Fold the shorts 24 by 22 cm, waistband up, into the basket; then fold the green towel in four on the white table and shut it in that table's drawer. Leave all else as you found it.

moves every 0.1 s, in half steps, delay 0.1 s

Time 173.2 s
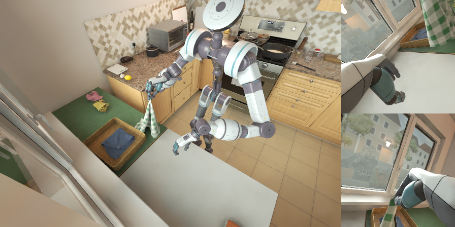C545 R460659449460577450424442472000t520548654i526564655m509556578e467714560 L511744399490599491592513537049t521477653i530407655m506407654e653715422

R505446467503490508500
R505446467505492510500
R505448467505492510500
R505446467502492510500e475460452
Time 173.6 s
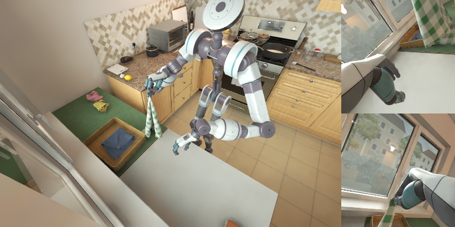C545 R461647442458576450430438465000t519548654i526564655m509556578e462707549 L511744399490599491592513537049t521477653i530407655m506407654e653715422

R505444467502492510500e476456455
R505442467503492508500t504519494i503482493e480454453
R505440467503492508500t504522493i503479492e483454453
R505444467503490508500t504525491i503477490e481456454
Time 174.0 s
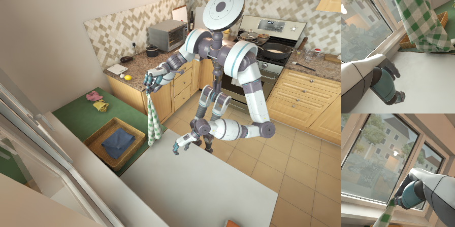C545 R462635434455574450436434460000t520548654i528564655m509556578e457698538 L511743399490599491592513537049t521477653i530407655m506407654e653715422

R505442467504490511500t504527489i502474488e483454456
R505438467502492510500t505529488i503472487e484450454
R506436466502492510500t506530487i505471486e487446457
R505440464503492508500
